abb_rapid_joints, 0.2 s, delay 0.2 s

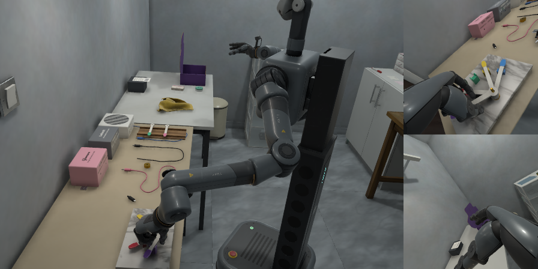R joints -8 17 40 138 -144 58 -109, 506 -375 386, 88 40 -26, 43 -90 10, 96, tips 17 -13 122, 29 106 123, 6 107 125, -18 107 121. L joints -43 46 48 84 86 -66 -38, 168 717 51, -7 -13 -99, -97 -21 10, 6, tips 28 -28 125, 25 -64 124, 6 -36 73, -12 -33 68. Torso joints 670. Camera -318 1295 818, 45 -76 -46, -85 -53 5
T_ROB_R: MoveAbsJ [-7.6,16.5,40.2,137.7,-143.6,58.3,-109.3], vmax, fine, tool0;
T_ROB_R: g_MoveTo 96.0;
T_ROB_R: Set_thumb [16.8,-12.7,121.9];
T_ROB_R: Set_index [29.1,106.0,123.5];
T_ROB_R: Set_middle [5.6,107.0,124.6];
T_ROB_R: Set_ring [-18.0,106.8,121.1];
T_ROB_L: MoveAbsJ [-42.7,46.5,47.7,84.3,86.2,-66.1,-38.2], vmax, fine, tool0;
T_ROB_L: g_MoveTo 6.0;
T_ROB_L: Set_thumb [27.9,-27.9,125.0];
T_ROB_L: Set_index [25.1,-64.4,123.8];
T_ROB_L: Set_middle [5.6,-36.3,73.2];
T_ROB_L: Set_ring [-12.5,-33.3,68.0];
Set_torso [670.2];

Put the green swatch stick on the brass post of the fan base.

T_ROB_L: MoveAbsJ [-42.7,46.4,47.8,84.2,86.3,-66.1,-38.4], vmax, fine, tool0;
T_ROB_L: g_MoveTo 4.2;
T_ROB_L: Set_thumb [25.5,-29.1,124.4];
T_ROB_L: Set_index [25.1,-62.4,124.3];
T_ROB_L: Set_middle [5.6,-35.8,73.7];
T_ROB_L: Set_ring [-13.0,-33.4,68.7];
